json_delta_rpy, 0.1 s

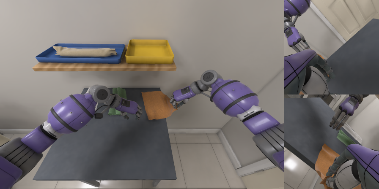R 563 -199 77, 13 0 -99, 0 100 0, 0, tips 16 44 123, 21 57 126, 4 55 124, -13 51 122. L 488 52 72, 14 -6 -99, 0 100 -6, 34, tips 15 -22 124, 21 -71 125, 4 -71 125, -13 -72 122. Base. Head 0 45. Camera 167 0 560, 71 0 -70, 0 -100 0

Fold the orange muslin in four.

{"left": {"position": {"x": 1.9, "y": -6.0, "z": -2.0}, "rotation": {"roll": 0.0, "pitch": 0.5, "yaw": 0.5}, "grip": 0.36}}
